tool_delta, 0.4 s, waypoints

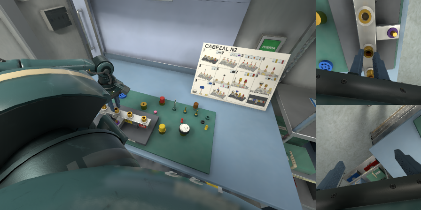R 386 233 -14, 0 100 0, -68 0 73, 110. L -197 452 427, -1 100 0, -63 -1 -78, 21. Base. Head 47 46. Camera 563, 0 72 70, 100 0 0

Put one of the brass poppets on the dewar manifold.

L517482485500500500500 B500500500
